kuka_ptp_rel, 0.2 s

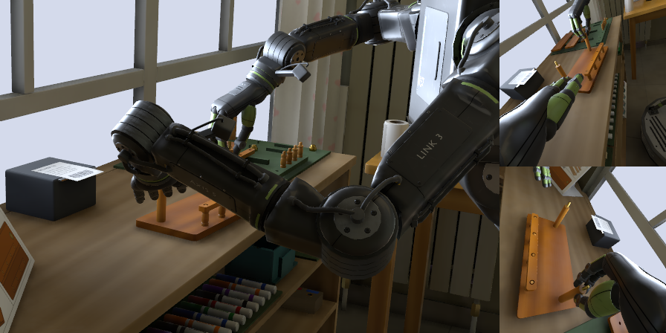R joints 66 82 -81 128 61 -43 26, 407 -266 94, 4 2 -100, 87 48 5, 6, tips 14 38 124, 25 60 126, 6 58 125, -10 43 56, -22 42 51. L joints 42 29 -31 84 86 -91 -41, 460 123 69, -26 -15 -95, -19 98 -10, 29, tips 56 -104 74, 27 -143 97, 4 -153 102, -18 -145 97, -39 -122 87. Torso joints 384. Base. Camera 372 1247 469, 0 -97 -26, -100 -1 6

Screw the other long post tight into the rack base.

R: PTP_REL {A1 -1.95, A2 -2.44, A3 1.24, A4 4.30, A5 -14.11, A6 -10.59, A7 23.12}
R: GRIP(0.0)
R: SET_index({index_x -0.3, index_y -0.6, index_z -1.0})
L: PTP_REL {A1 2.39, A2 -3.69, A3 -2.50, A4 -6.06, A5 -1.29, A6 0.26, A7 -13.30}
L: GRIP(29.2)
